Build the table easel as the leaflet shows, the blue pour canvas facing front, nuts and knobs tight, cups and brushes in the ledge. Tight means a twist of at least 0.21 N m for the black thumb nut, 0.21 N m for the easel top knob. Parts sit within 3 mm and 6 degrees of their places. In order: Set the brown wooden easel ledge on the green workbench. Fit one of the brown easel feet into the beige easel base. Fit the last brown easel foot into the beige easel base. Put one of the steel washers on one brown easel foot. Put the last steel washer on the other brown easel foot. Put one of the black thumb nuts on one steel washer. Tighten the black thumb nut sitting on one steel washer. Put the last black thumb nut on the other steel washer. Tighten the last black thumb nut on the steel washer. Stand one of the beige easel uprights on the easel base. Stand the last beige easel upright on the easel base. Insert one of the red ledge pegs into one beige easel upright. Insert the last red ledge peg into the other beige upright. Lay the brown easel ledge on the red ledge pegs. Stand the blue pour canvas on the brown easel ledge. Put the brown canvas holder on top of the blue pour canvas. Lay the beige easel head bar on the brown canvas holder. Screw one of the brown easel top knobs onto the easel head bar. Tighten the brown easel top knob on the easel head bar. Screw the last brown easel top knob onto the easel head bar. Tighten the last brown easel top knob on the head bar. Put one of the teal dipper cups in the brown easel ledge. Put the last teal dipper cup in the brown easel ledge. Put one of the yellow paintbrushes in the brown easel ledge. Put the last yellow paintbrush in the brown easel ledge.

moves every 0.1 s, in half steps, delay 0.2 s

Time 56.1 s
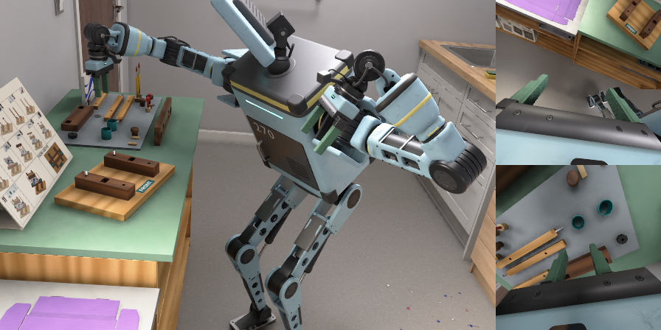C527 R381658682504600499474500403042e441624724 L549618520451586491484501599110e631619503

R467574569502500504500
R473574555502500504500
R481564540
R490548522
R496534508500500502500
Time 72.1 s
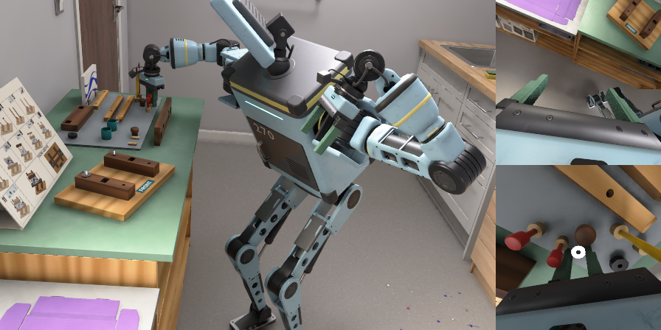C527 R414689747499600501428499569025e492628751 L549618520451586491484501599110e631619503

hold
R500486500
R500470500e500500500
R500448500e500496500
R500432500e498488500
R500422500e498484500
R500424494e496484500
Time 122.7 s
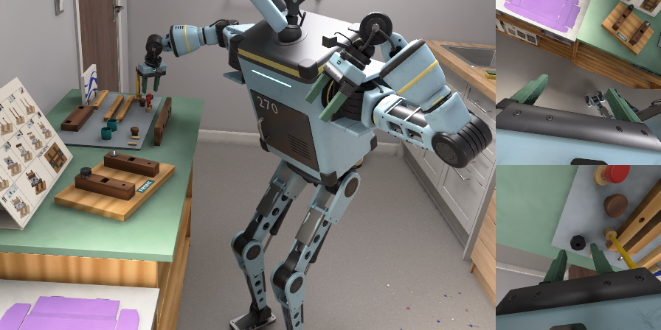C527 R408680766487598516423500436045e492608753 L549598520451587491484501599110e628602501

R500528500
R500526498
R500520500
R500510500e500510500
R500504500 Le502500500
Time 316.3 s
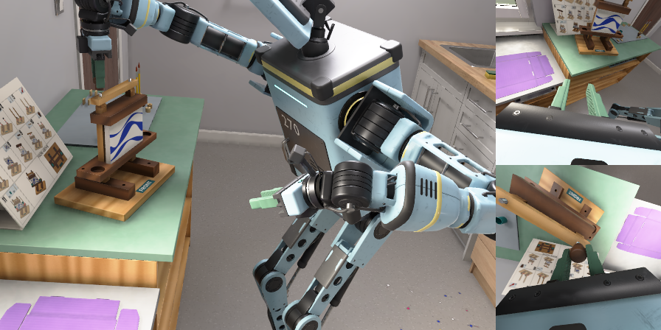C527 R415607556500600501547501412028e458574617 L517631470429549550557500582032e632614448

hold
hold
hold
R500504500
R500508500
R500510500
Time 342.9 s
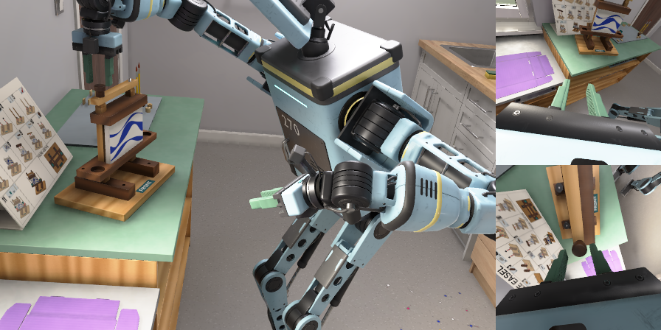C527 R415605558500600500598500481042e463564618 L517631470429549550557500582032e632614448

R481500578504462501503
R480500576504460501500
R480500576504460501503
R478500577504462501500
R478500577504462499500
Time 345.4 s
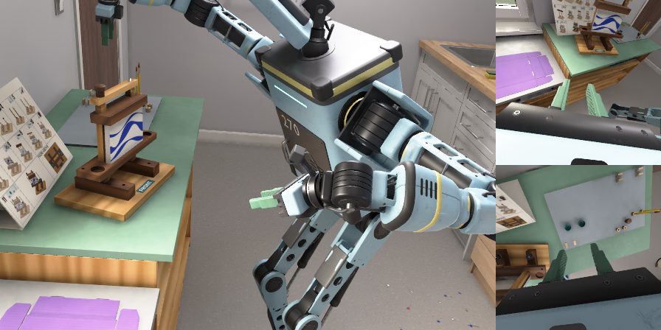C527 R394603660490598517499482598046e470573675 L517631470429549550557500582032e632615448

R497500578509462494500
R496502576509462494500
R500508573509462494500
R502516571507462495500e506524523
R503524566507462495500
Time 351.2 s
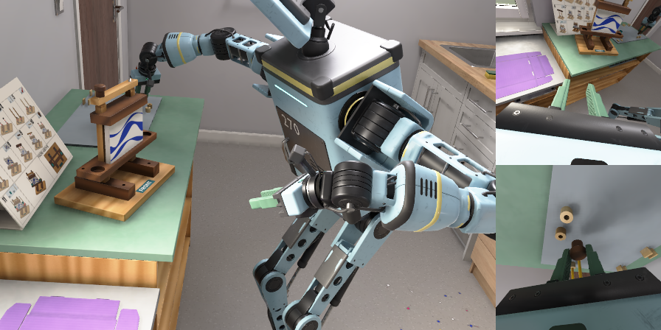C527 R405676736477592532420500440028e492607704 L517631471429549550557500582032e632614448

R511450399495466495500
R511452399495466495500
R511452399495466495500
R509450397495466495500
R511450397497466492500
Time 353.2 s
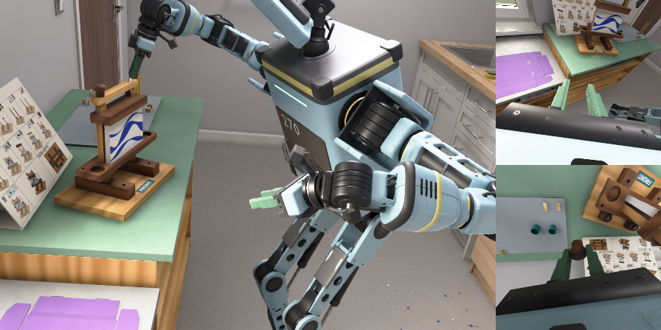C527 R420620629468594489530499405028e481594696 L517631470429549550557500582032e632614448

R512448401499466506500
R512448403499466504500e464460445
R511452409497470505500e471460446
R509462421497474505500e476468451
R506488450499482504500e485486472
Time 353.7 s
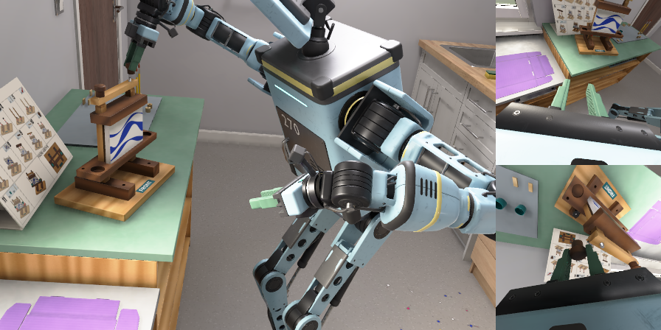C527 R424607603469592478558500418028e470585682 L517631470429550550557500582032e632614448

R503514479
hold
R500506502
hold
hold
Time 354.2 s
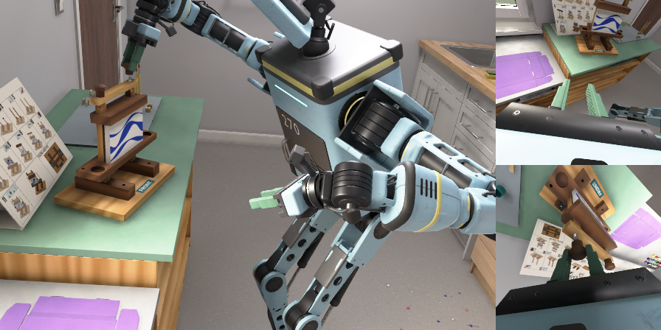C527 R425604591470591473568501427028e467581675 L517631470429549550557500582032e632614448

R500506500
R500510502
R500512502
R500510502
R500508502
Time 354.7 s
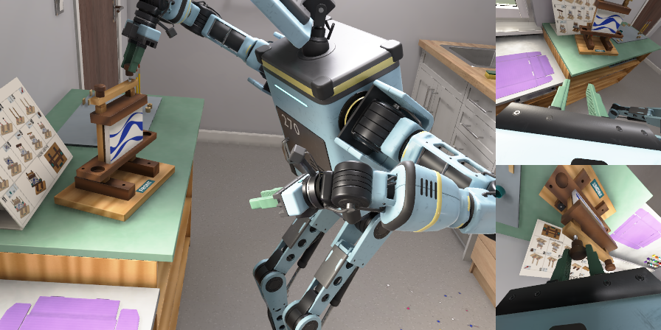C527 R426605591470591473568501427028e467582676 L517631470429549550557500582032e632614448

hold
hold
hold
R500502500
R498508500
R498510500
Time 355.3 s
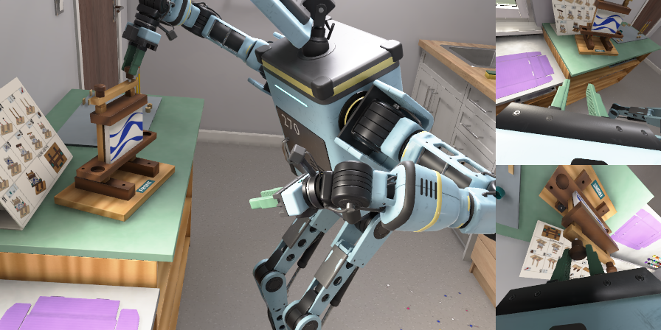C527 R426607592470591473568501427028e467583676 L517631470429549550557500582032e632614448

R500510500
hold
hold
hold
R500502500500500500514
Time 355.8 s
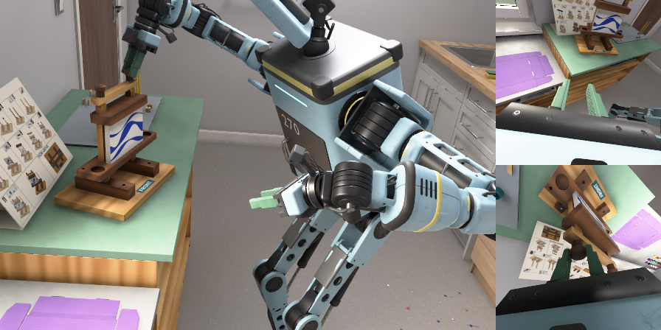C527 R426609592470591473568500427028e467583677 L517631470429549550557500582032e632614448

hold
hold
hold
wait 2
R500500500510500488500
R502502502520500476500
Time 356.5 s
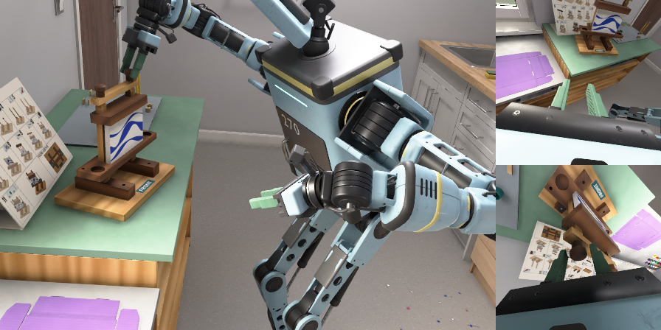C527 R426609592470591473568500427042e467584677 L517631470429549550557500582032e632614448

R502502502524500472500
R502500502526500471500
R503500504526500471500
R503500504524500474500e485478448
R500500502513500484500
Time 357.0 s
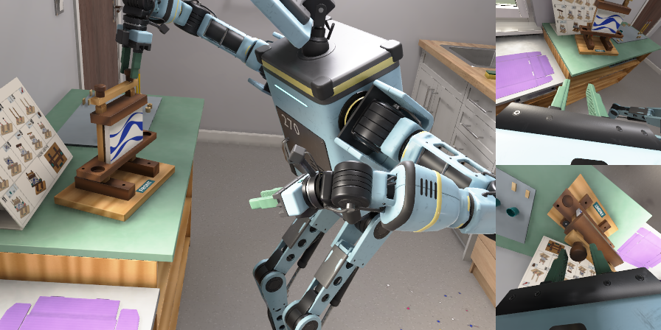C527 R426609592490599491568500427042e462580667 L517631470429549550557500582032e632614448

hold
hold
hold
R500500500500500500460
R500500500500500500460
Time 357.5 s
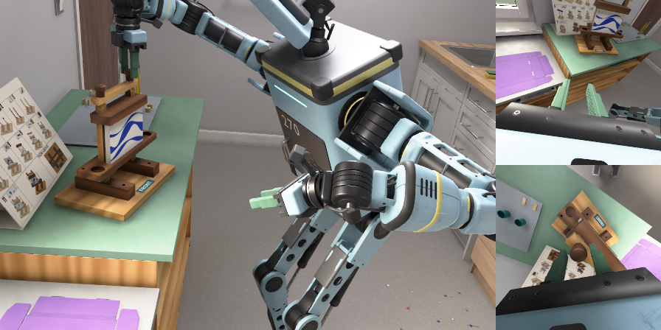C527 R426609593500600499568499427042e460577660 L517631471429549550557500582032e632615448

R500500500500500500462
hold
R500500500500504500500
R500500500500522500500
R500500500500544500500
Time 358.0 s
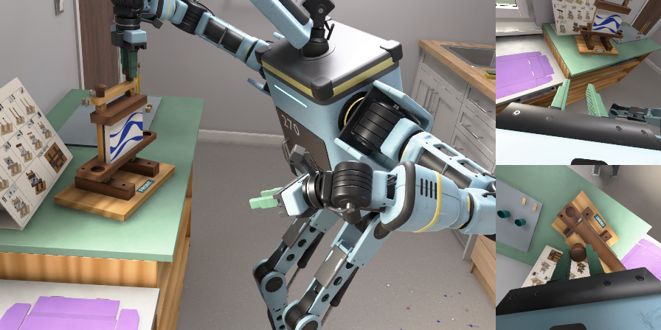C527 R426609593500600499568499426028e460577660 L517631470429549550557500582032e632615448

R500500500500572500500
R500500500500594500500e504490501
R500500500500602500500
R500500500500606498500
R500500500500606498500e506484499
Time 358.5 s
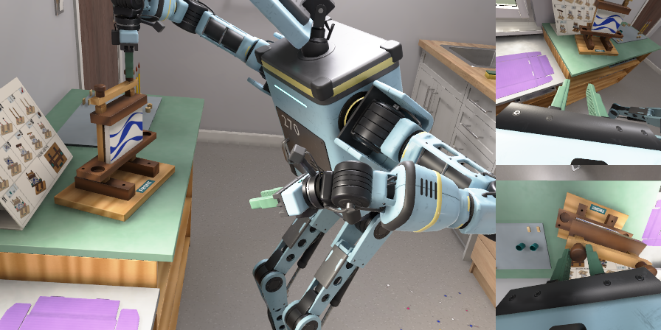C527 R426609593500600499514499401028e461576660 L517631470429549550557500582032e632615448

R500500500500606498500
R500502500502606500500
R500502500502604500500
R500502500500604498500e506486499
R500502500500604498500
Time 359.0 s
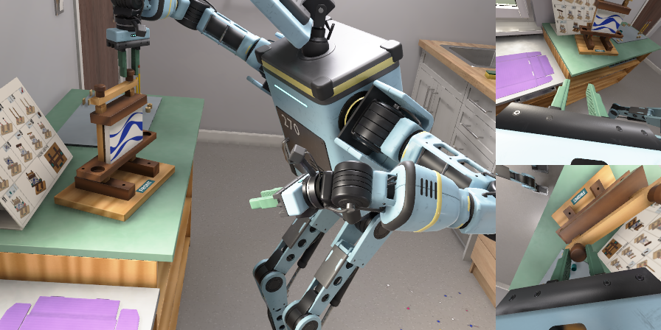C527 R426609593500600500426500433028e462573660 L518631470429549550557500582032e632615448

R500502500502604498500
R500502500502604498500e506486497
R500502500500606498500
R500502500500606498500
R500502500500606498500e508486499
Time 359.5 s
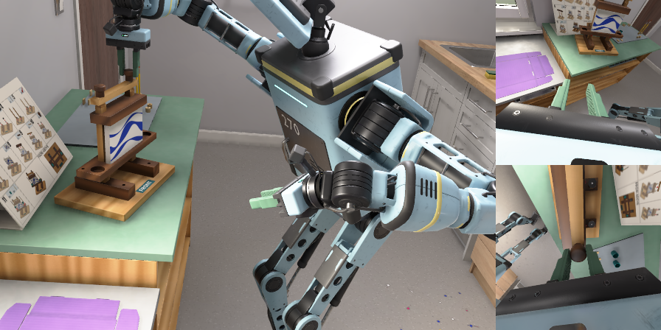C527 R426609593500600500403500522028e464569660 L517631470429549550557500582032e632615448

R500502500500606498500
R500500500500606498500
R500500500500606498500
R500500500500606498500e502498502
R500502500498604500500
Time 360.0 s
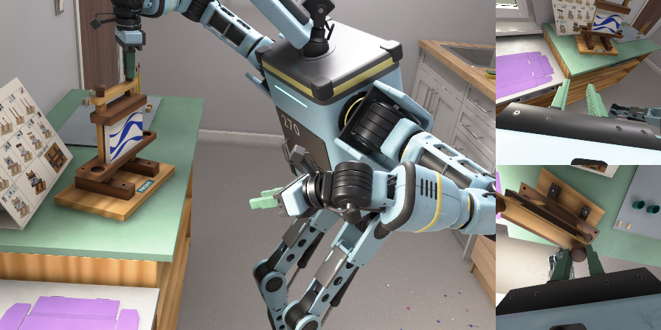C527 R426610593500600500465500594028e465566659 L517631470429549550557500582032e632615448

R500502500500604500500e499506504
R500502500500604498500
R498502500500606498500
R498502500500602500500e498502500
R500500500500584500500
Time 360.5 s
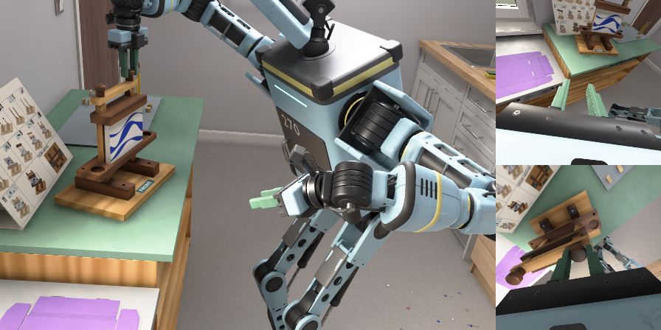C527 R426610593500600500557500582028e466566659 L517631470429549550557500582032e632615448

R500500500500560500500
R500500500500532500500
hold
hold
R498500500500500500514
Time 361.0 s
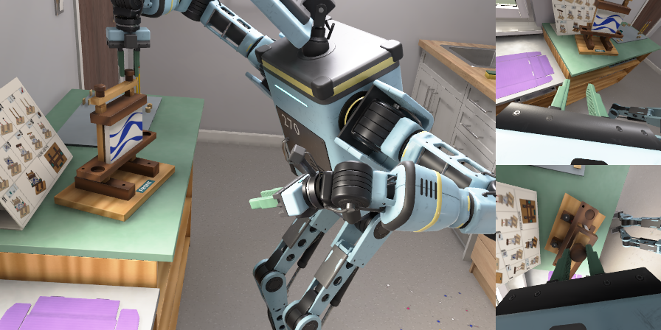C527 R426610593500600500592500539028e466565659 L517631470429549550557500582032e632614448

hold
hold
hold
R502500500500496500500
R502500500500480500500
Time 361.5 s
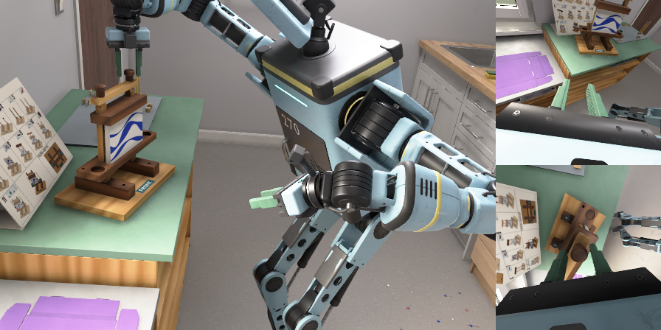C527 R426610593500600500592500539042e466565659 L517631470429549550557500582032e632614448

R500500500500458500500
R498502500500430500500
R500502500500408500500
R500500500500400500500
R500498500500398502500
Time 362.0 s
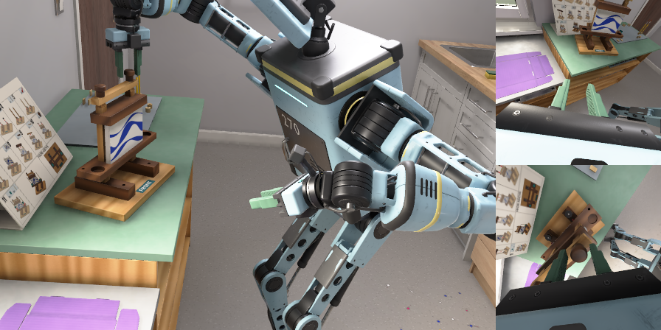C527 R426610593500600500570500571042e465567660 L517631470429549550557500582032e632614448

R500500500500398500500e496510501
R500500500500398500500
R500500500500398500500
R500500500498398500500
R500502500500398500500e496510501
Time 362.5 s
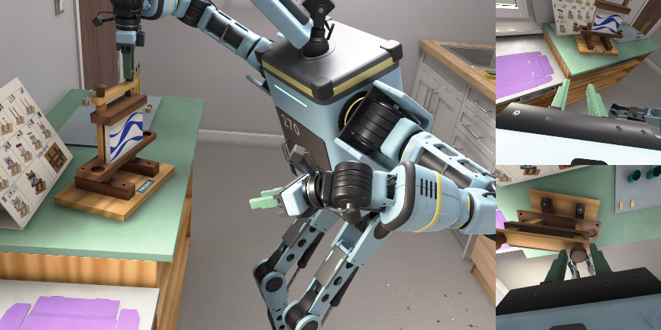C527 R426610593500600500484500599042e463570660 L517631470429549550557500582032e632615448

R500500500500398502500
R500500500500398502500
R500500500500398500500
R500500500500398500500e498506500
R500500500500398500500
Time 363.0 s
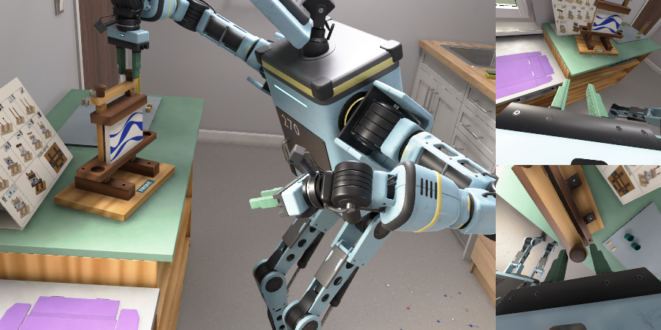C527 R426610593500600500410500544042e461574660 L518631470429549550557500582032e632615448

R500500500500398500500
R500500500500398500500
R500500500500398500500e498508502
R500502500500398500500
R500500500500398500500
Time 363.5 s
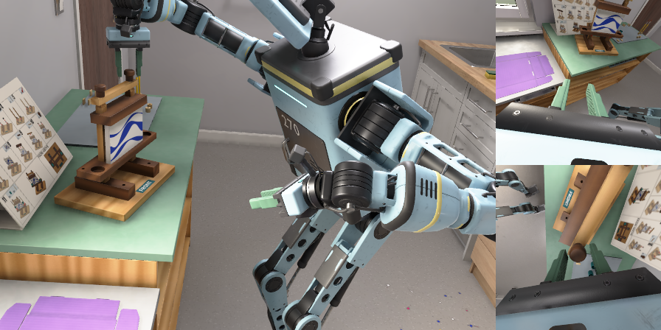C527 R426610593500600500412500453042e460577659 L517631470429549550557500582032e632615448

R500500500500398500500
R498500500500398500500e500504502
R500500500500402500500e504490501
R500500500500418500500
R500498500500442500500e502496502
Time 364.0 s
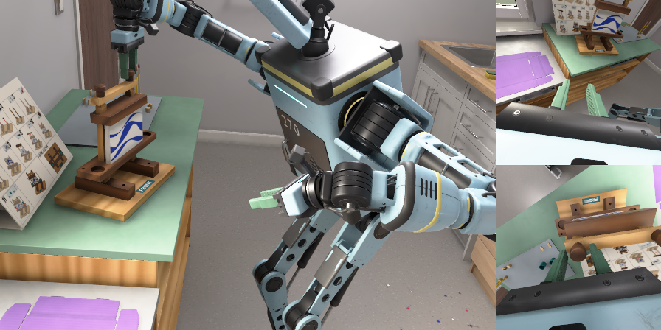C527 R426610593500600500486500401042e459579659 L517631470429550550557500582032e632615448

R500502500500468500500
hold
hold
R500500500500502500460
R500500500500500500460
